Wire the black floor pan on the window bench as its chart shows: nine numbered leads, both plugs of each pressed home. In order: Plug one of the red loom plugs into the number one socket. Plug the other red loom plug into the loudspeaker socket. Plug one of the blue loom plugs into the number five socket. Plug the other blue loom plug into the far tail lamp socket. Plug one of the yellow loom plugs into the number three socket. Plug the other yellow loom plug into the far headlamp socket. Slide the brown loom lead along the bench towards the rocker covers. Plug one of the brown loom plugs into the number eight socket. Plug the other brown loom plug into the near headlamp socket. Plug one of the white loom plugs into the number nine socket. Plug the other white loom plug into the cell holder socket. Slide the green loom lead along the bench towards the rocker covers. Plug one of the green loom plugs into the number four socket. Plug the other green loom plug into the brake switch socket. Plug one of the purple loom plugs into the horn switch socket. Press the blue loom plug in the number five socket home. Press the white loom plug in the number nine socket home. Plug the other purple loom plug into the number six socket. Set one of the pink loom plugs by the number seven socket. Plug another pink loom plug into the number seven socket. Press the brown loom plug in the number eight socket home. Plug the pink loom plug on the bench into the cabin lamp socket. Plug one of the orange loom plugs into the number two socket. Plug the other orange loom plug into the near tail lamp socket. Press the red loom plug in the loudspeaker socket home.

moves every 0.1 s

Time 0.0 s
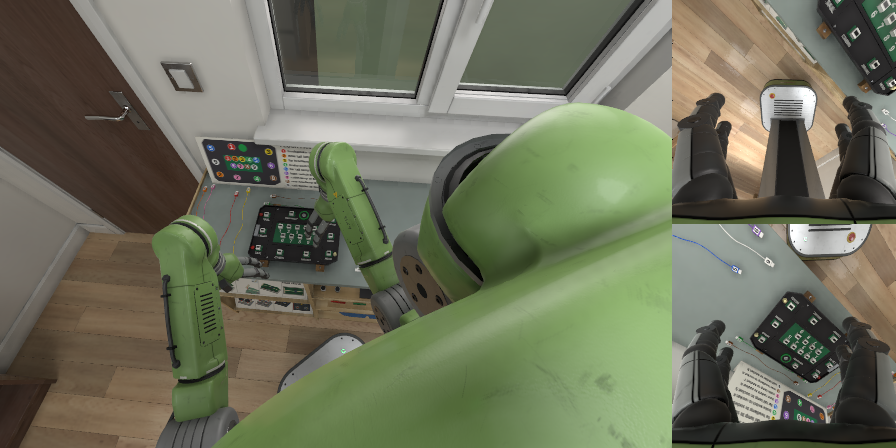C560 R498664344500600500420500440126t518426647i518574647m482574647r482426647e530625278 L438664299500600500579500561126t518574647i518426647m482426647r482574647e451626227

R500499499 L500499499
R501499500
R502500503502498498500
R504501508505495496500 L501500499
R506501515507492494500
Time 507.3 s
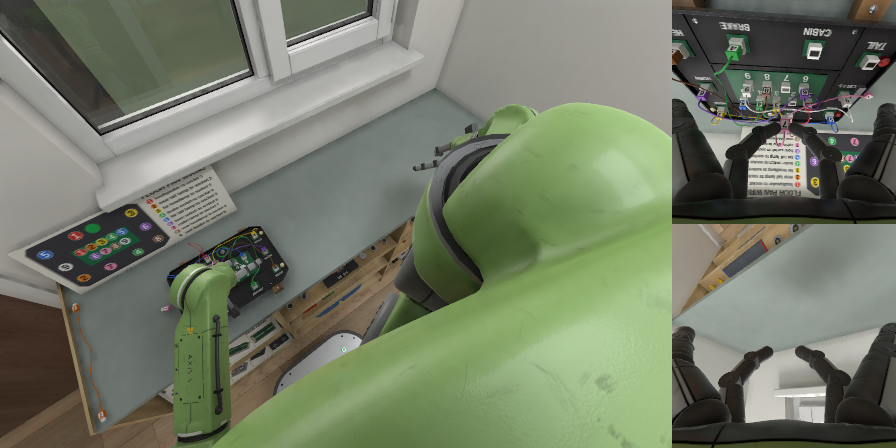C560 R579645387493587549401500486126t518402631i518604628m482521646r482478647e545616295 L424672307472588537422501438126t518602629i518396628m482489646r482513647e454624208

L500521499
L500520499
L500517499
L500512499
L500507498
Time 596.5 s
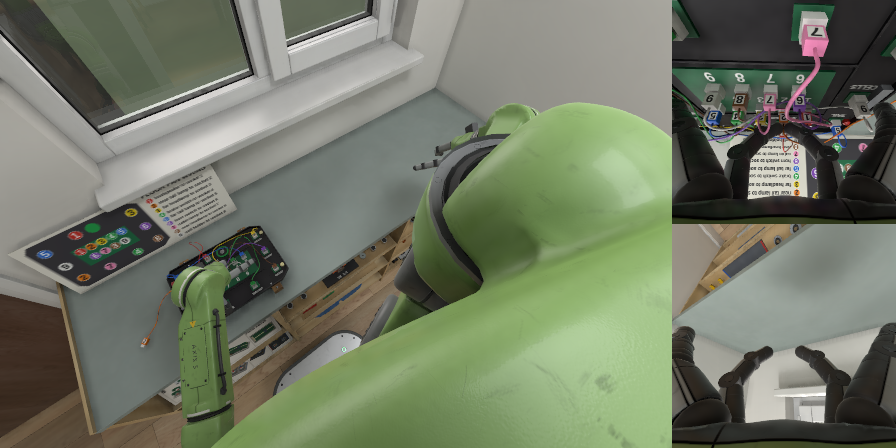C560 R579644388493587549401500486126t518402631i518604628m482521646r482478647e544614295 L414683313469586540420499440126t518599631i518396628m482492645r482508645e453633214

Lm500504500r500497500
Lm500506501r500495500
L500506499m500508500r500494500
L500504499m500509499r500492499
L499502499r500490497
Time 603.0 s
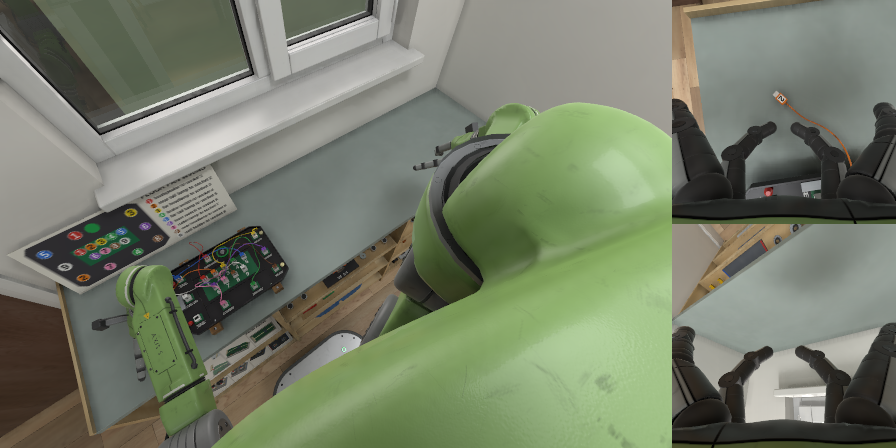C560 R579644387493587549401500486126t518402631i518604628m482521646r482478647e544614295 L379684275455586477455500589126t518599631i518396628m482484647r482516647e447634224

L500487499
L500477499
L500468499
L500460499
L500455499
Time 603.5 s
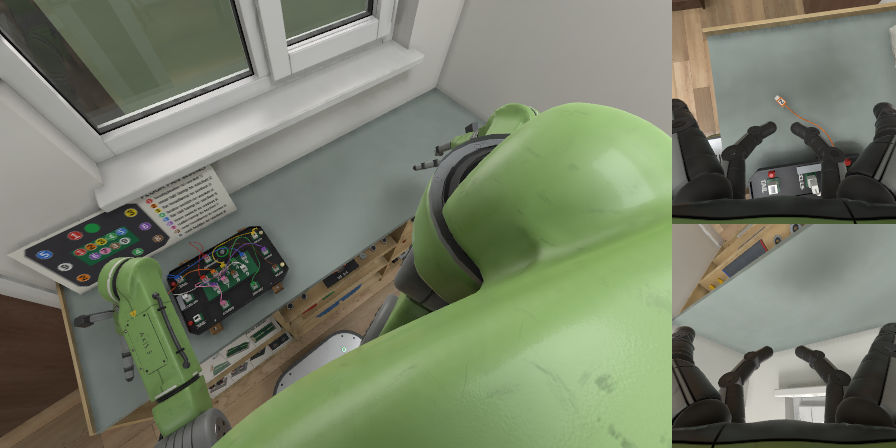C560 R579644387493587549401500486126t518402631i518604628m482521646r482478647e544614295 L379671275454586478455500589126t518599631i518396628m482484647r482516647e447631225

L500457499
L499462499
L499472499
L499482498
L500491498
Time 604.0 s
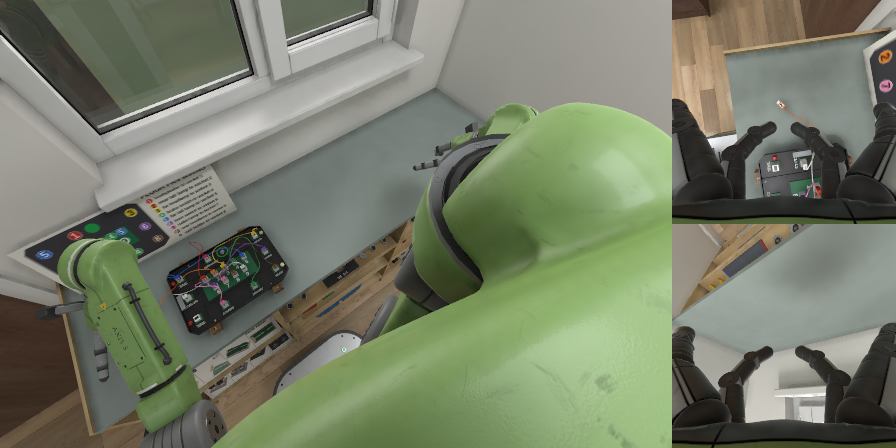C560 R579644387493587549401500486126t518402631i518604628m482521646r482478647e544614295 L378654275455586477455500589126t518599631i518396628m482484647r482516647e445626228

hold
hold
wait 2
B500501500
B501510500
B503524500
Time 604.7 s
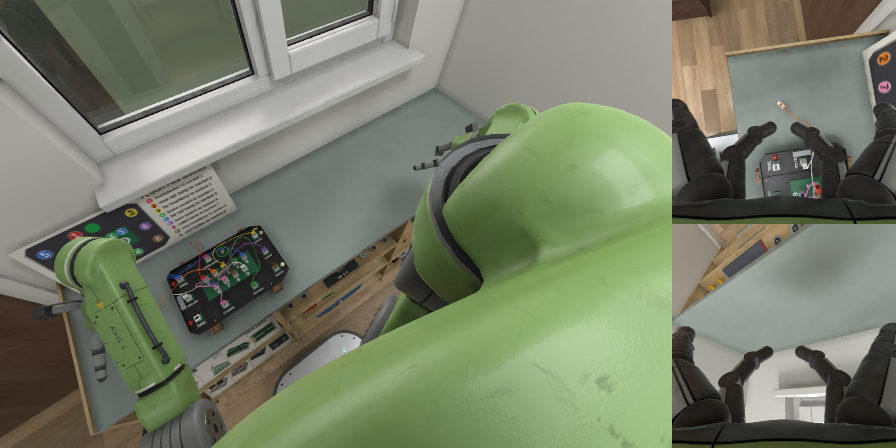C561 R579645387493587549401500486126t518402631i518604628m482521646r482478647e543614294 L378653275454586477455500589126t518599631i518396628m482484647r482516647e444626227

B504536500
B504537500
B503528500
B502513500
hold
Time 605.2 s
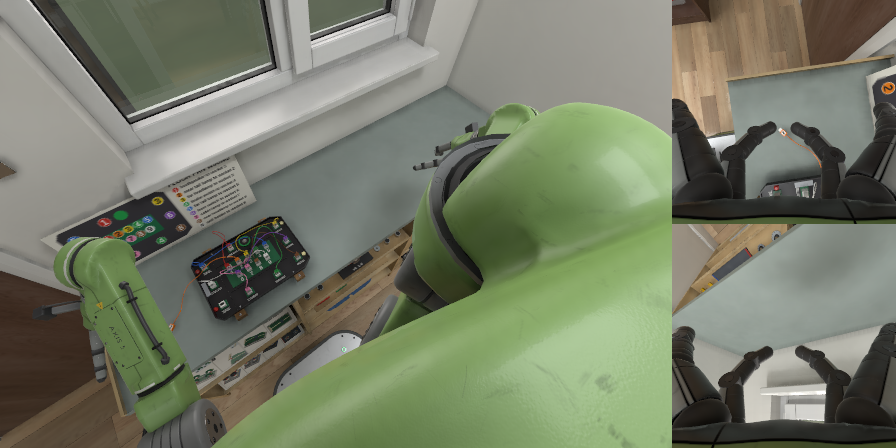C560 R581643388494586550401501486126t518402631i518604628m482521646r482478647e549614297 L380654276456587478455500589126t518599631i518396628m482484647r482516647e449626231

hold
hold
hold
hold
hold
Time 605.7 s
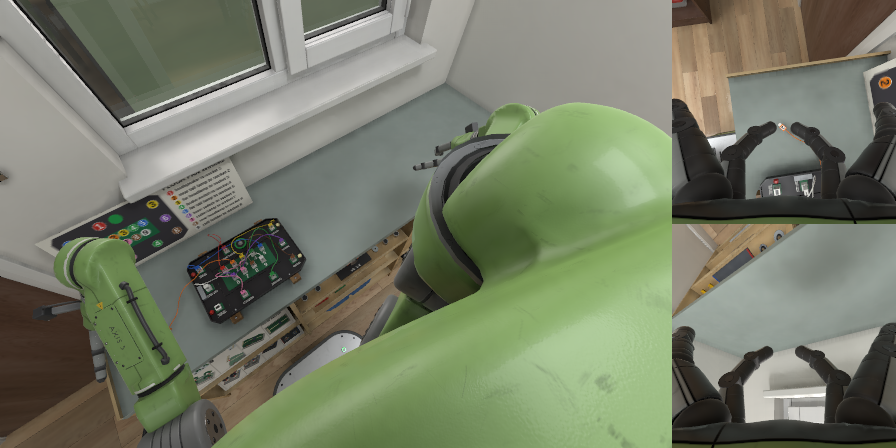C560 R579644387493587549401500486126t518402631i518604628m482521646r482478647e544614294 L378653275455586477455500589126t518599631i518396628m482484647r482516647e444626228

hold
hold
hold
L499502505499498501500
L495506511497495503500
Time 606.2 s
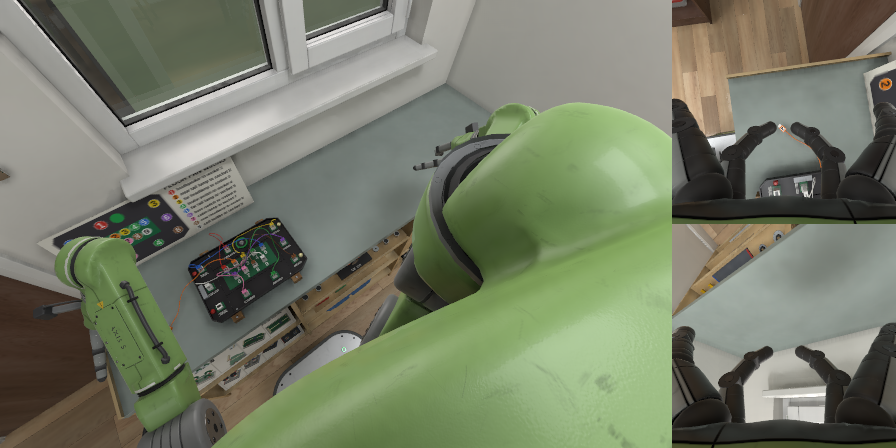C560 R579645387493587549401500486126t518402631i518604628m482521646r482478647e544614295 L378653276455586476454500589126t518599631i518396628m482484647r482516647e444626229

L492511519495491505500
L491514526493487507500
L494516529491484509500
L498514528490482511500
L505511520490481512500
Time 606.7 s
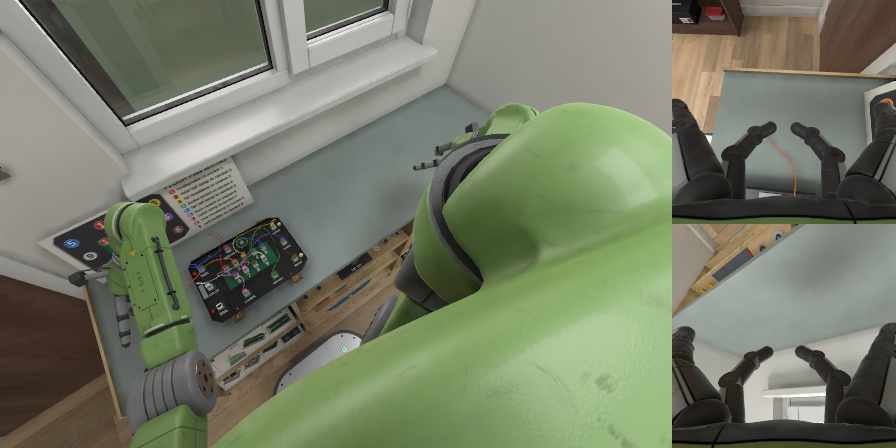C560 R579644387493587549401500486126t518402631i518604628m482521646r482478647e545614295 L375660288453574453434505575126t518599631i518396628m482484647r482516647e438621248

L511509510490481511500
L517514499490482510500
L520522491491483510500
Re500501501 L521531486492485509500e497485523
L519536486494488507500e497491521
